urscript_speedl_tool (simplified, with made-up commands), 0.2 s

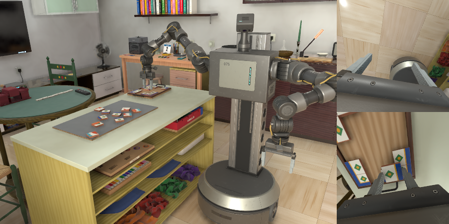R -170 567 2097, 0 100 0, 86 0 -52, 49. L 467 689 1128, 0 100 0, -83 0 56, 110. Base. Camera 1375, -1 34 94, 100 3 0

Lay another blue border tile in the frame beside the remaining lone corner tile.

right: speedl(in_tool([0.225, 0.061, 0.010, 0.00, -0.02, 0.04]), a=5)
right: rq_move(165)
left: speedl(in_tool([0.000, 0.000, 0.000, 0.00, 0.00, 0.00]), a=5)
left: rq_move(0)
set_base([0.000, 0.000, 0.00])
